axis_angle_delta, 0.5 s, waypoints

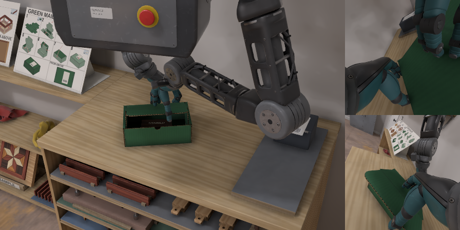R 244 25 146, 1 1 -100, 76 65 1, 96, tips 18 -13 122, 21 98 127, 4 106 125, -13 107 122. L 399 68 64, -3 6 -100, -41 91 7, 62, tips 15 -9 124, 20 -86 125, 4 -85 125, -13 -85 122. Base. Camera -904 -357 897, 81 24 -54, 28 -96 -2

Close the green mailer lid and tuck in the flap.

right position: 1.2 0.2 -1.8; rotation: 0.68 -0.73 0.05 19.3; gripper: 8.9; thumb: -0.7 0.7 0.1; index: 0.0 0.8 -0.2; middle: 0.0 -0.1 0.0
left position: -0.3 -0.1 0.0; rotation: -0.09 0.40 -0.91 0.6; gripper: 6.3; thumb: 0.1 0.1 0.1; index: 0.2 0.0 0.1; middle: 0.0 0.0 0.0; ring: 0.0 0.0 0.0
base: 0.0 0.0 0.0
